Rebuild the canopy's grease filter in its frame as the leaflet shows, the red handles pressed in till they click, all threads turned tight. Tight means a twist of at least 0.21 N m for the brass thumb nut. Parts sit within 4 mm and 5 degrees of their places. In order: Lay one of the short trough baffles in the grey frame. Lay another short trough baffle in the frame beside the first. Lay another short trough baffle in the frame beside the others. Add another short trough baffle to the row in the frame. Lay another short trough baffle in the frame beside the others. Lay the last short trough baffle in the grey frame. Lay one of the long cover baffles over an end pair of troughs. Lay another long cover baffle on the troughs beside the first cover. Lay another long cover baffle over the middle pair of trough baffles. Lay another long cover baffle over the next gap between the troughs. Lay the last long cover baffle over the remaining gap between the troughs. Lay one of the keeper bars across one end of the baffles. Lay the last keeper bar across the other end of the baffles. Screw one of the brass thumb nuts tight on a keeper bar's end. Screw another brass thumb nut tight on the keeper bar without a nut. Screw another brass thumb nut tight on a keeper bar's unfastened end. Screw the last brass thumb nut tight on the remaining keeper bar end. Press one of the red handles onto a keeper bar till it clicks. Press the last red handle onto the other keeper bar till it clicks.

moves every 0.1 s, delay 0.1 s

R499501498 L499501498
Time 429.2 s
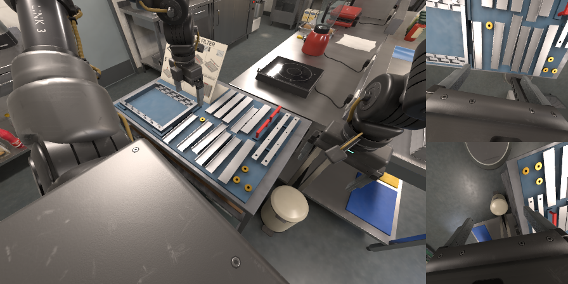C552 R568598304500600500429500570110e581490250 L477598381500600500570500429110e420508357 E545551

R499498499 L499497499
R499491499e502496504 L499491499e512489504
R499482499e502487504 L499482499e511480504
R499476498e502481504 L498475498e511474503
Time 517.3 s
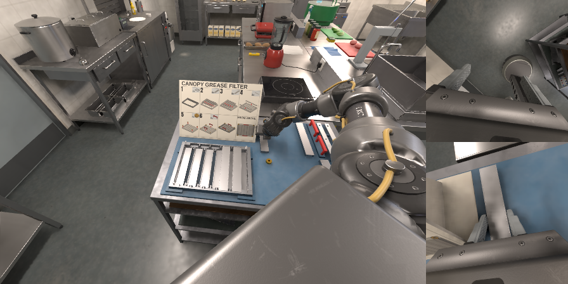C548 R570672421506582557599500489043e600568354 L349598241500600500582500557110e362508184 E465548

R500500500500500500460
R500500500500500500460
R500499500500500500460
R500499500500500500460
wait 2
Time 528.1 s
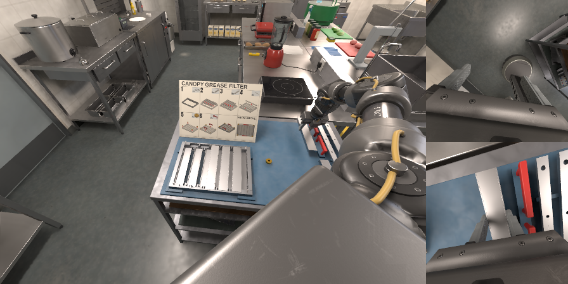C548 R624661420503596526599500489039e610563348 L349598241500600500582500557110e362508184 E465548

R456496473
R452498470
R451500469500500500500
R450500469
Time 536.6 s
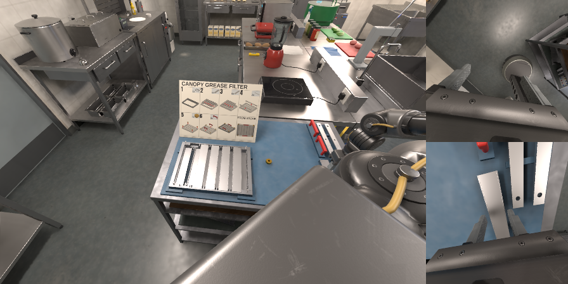C548 R635665354500600500600500495046e639556307 L349599241500600500582500557110e361508184 E465548

R500517501
R500520501
R500517501
R500510500
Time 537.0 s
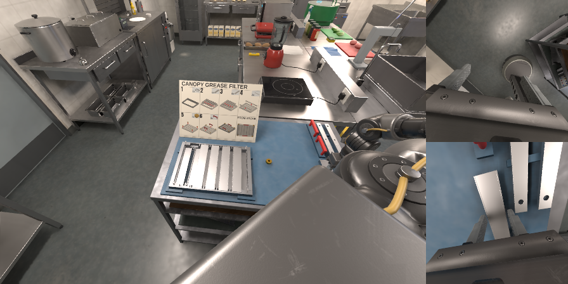C548 R635671354500600500600500494046e637557311 L349599241500600500582500557110e361508184 E465548

hold
hold
hold
R500500500
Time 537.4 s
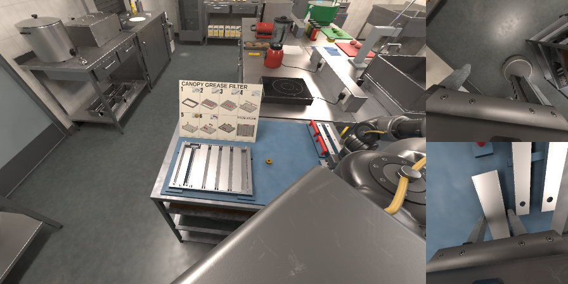C548 R635673355500600500600500494046e637558312 L349599241500600500582500557110e361508184 E465548

R500500500500500500460
R500500500500500500460
R500500500500500500460
R500500500500500500460
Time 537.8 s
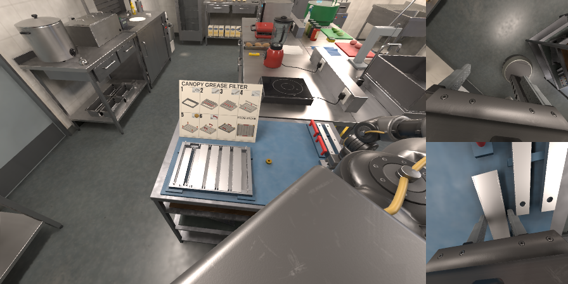C548 R635673354500600500600500494045e637558312 L349599241500600500582500557110e361508184 E465548

R500500500500500500490
R500500500500500500490
R500498500500500500490
R500487500
R499476500
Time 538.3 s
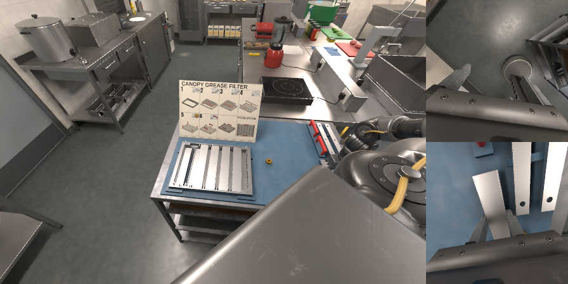C548 R635673354500600500600500494039e637558312 L349599241500600500582500557110e361508184 E465548

R496471500e507496484
R489473500e505496487
R476481503e501498496
R463489506500501500500
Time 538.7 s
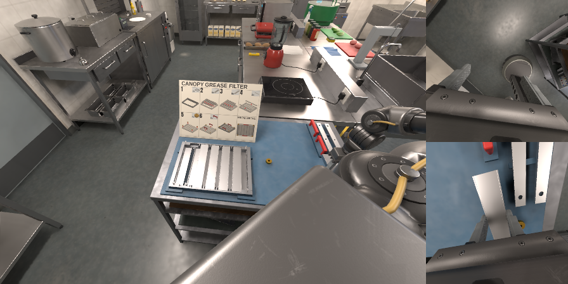C548 R633662355499600500600501494039e639556306 L349599241500600500582500557110e361508184 E465548

R451495509
R445498509
R443499508500500500500
R443499508
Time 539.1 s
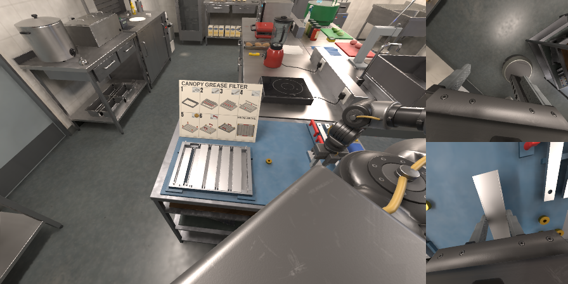C548 R612659358500600501600500493039e637556312 L349598241500600500582500557110e362508184 E465548

R443499508
R443500508500501500500
R443500509
R443500509
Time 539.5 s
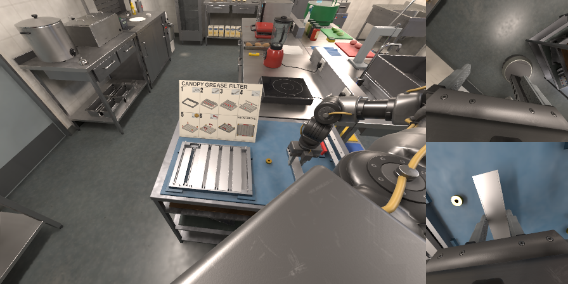C548 R588659362500600501600500492039e629557326 L349598241500600500582500557110e361508184 E465548

R442499508500500500500
R443499508
R443499508e458501540
R443499508
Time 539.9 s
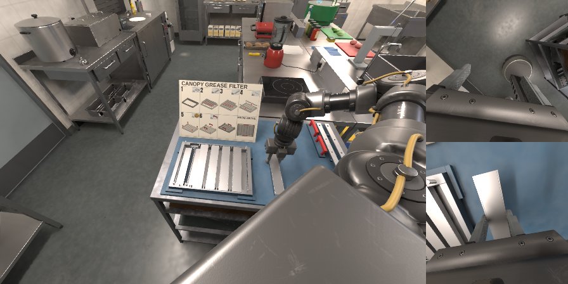C548 R565659365500600501600500492039e616559343 L349598241500600500582500557110e362508184 E465548

R443498509501501500500
R443500508
R443500508
R443499508
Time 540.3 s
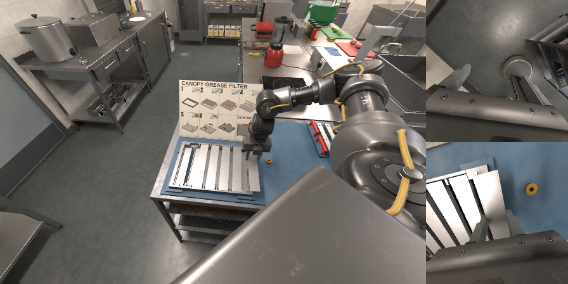C548 R542659369500600502600500491039e596560357 L349598241500600500582500557110e362508184 E465548

R444499508
R443499508501501501500e446500517
R443499508
R443499509
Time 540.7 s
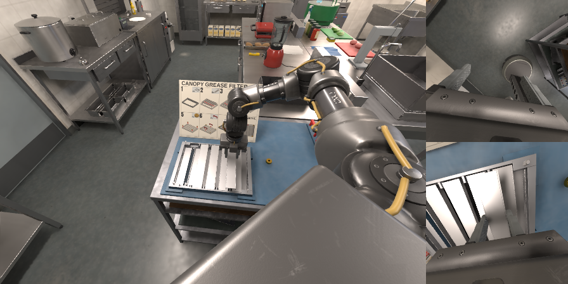C548 R518659372500600503600500490039e574561366 L349598241500600500582500557110e362508184 E465548

R443499508
R444499508501500500500
R444499508
R445500508501501500500
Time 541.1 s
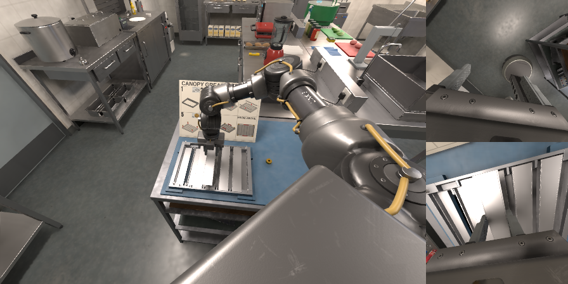C548 R498659375500600503600500490039e551562369 L349598241500600500582500557110e362508184 E465548

R450501507
R457502506
R472506504
R486510502
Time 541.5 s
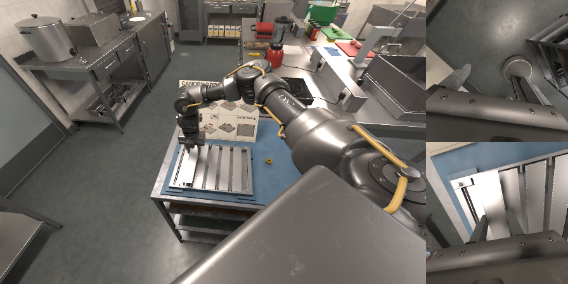C548 R476660379500600504599500489039e531564367 L349599241500600500582500557110e362508184 E465548

R496508501
hold
hold
hold
